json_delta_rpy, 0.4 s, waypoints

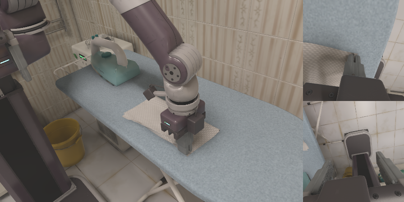R 347 26 1134, 0 0 -100, 0 -100 0, 94. L 557 298 898, 1 -1 -100, -2 -100 1, 2. Camera 830 1 1336, -64 50 -59, 68 73 -11

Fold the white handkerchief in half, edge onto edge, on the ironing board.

{"right": {"position": {"x": 0.1, "y": 0.1, "z": 0.0}, "rotation": {"roll": 0.0, "pitch": 0.1, "yaw": 0.0}}, "left": {"position": {"x": -0.1, "y": 0.1, "z": -0.5}, "rotation": {"roll": 0.4, "pitch": -0.2, "yaw": 0.0}, "grip": 0.33}}
